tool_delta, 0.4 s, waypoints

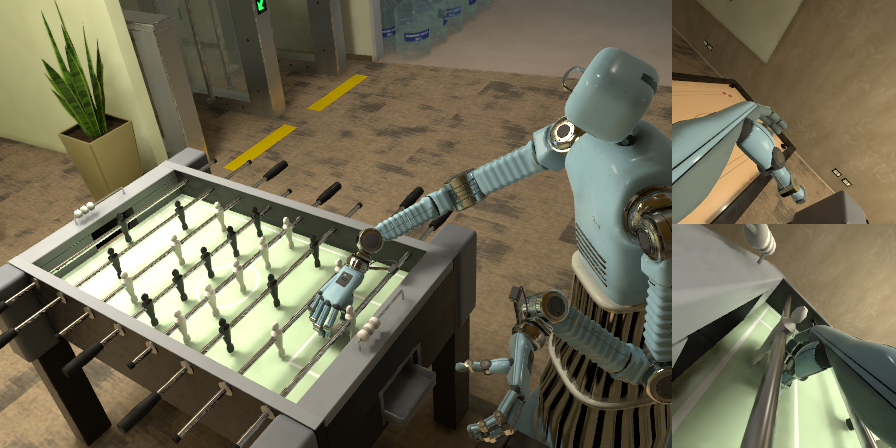R -138 1211 1206, -9 100 -2, -64 -7 -77, 46, tips 17 58 127, 25 120 127, 6 120 127, -11 121 122, -27 124 106. L 136 992 774, -96 29 3, -2 -16 99, 108, tips 16 -23 126, 25 -155 127, 7 -155 127, -11 -156 122, -28 -156 103. Camera 1393, -7 59 81, 99 12 0

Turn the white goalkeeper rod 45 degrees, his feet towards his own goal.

R496494361491501511500t500500500i500500500m500500500r500500500 L500500500
